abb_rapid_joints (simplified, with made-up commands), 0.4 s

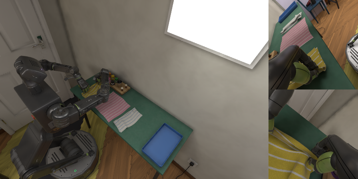R joints 79 1 -85 54 103 -59 -45, 534 117 34, 0 -1 -100, 1 100 -1, 0, tips 18 43 122, 20 59 126, 5 53 127, -13 48 122, -28 49 109. L joints 64 56 -76 119 93 -58 -33, 362 118 33, 0 0 -100, -1 100 0, 0, tips 15 -39 124, 20 -51 126, 5 -48 125, -13 -47 122, -28 -49 109. Torso joints 334. Base. Camera -48 -836 1076, 53 44 -72, 67 -74 5
T_ROB_R: MoveAbsJ [78.6,1.4,-85.1,53.8,103.3,-58.9,-45.3], v10, fine, tool0;
T_ROB_R: g_MoveTo 0.0;
T_ROB_R: Set_thumb [18.1,42.9,122.2];
T_ROB_R: Set_index [20.2,59.4,126.0];
T_ROB_R: Set_middle [4.6,53.3,126.7];
T_ROB_R: Set_ring [-12.8,48.0,121.7];
T_ROB_R: Set_little [-27.8,49.5,109.1];
T_ROB_L: MoveAbsJ [64.1,55.7,-75.6,119.3,93.0,-58.4,-33.3], v10, fine, tool0;
T_ROB_L: g_MoveTo 0.0;
T_ROB_L: Set_thumb [15.0,-39.3,123.7];
T_ROB_L: Set_index [19.5,-51.5,125.8];
T_ROB_L: Set_middle [4.7,-47.7,125.3];
T_ROB_L: Set_ring [-12.9,-47.3,122.0];
T_ROB_L: Set_little [-28.0,-48.7,108.9];
Set_torso [334.1];
Set_base [0.0,0.0,0.0];

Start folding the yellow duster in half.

T_ROB_R: MoveAbsJ [78.1,0.4,-85.1,52.5,103.0,-58.5,-45.7], v20, fine, tool0;
T_ROB_R: Set_thumb [17.3,59.3,114.7];
T_ROB_R: Set_index [19.7,44.1,119.9];
T_ROB_R: Set_middle [4.3,43.7,121.5];
T_ROB_R: Set_ring [-12.8,48.8,121.7];
T_ROB_R: Set_little [-27.7,49.4,109.1];
T_ROB_L: MoveAbsJ [63.5,56.3,-75.7,119.2,93.0,-57.9,-34.4], v20, fine, tool0;
T_ROB_L: Set_thumb [17.8,-60.6,114.9];
T_ROB_L: Set_index [19.5,-34.1,118.8];
T_ROB_L: Set_middle [4.7,-41.9,122.2];
T_ROB_L: Set_ring [-12.9,-48.0,121.9];
T_ROB_L: Set_little [-27.8,-48.6,108.9];
Set_base [-0.1,-0.1,0.0];
